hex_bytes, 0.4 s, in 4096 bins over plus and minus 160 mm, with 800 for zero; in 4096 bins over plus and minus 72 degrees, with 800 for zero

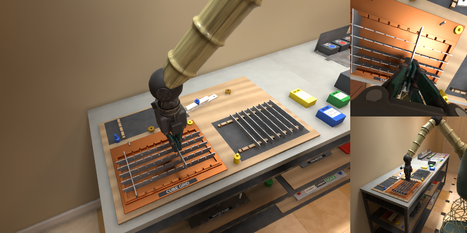R -49 530 445, 1 100 0, 92 -1 38, 1. Base. Camera 1490, -6 68 73, 100 9 0

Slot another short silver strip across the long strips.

80733B8378007F6801FFF800800800
